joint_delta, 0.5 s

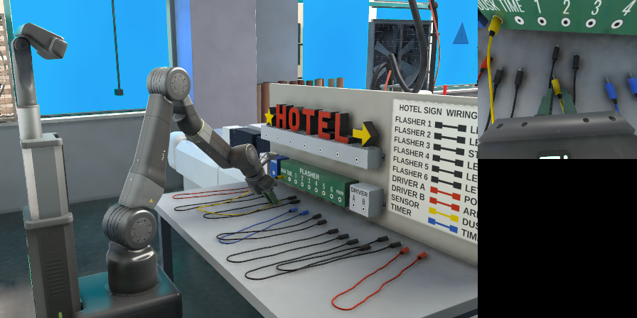R joints -20 30 101 -19 16 26, 608 109 878, 56 11 -82, 18 -98 0, 18. Torso joints 337. Base. Camera -210 -1261 1383, 44 87 -21, 89 -45 -2

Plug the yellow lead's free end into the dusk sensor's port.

R501505493504502494500 B500500500
